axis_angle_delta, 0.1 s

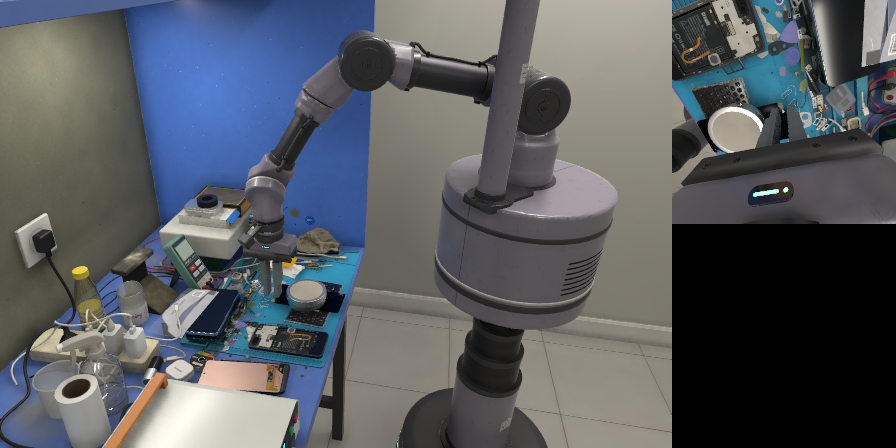R 286 466 791, 0 0 -100, 74 67 0, 14. Camera -590 874 1474, 74 -49 -47, -55 -84 1

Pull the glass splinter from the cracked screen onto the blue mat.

position: 0.0 -0.1 -0.7; rotation: 0.90 -0.44 0.02 0.2
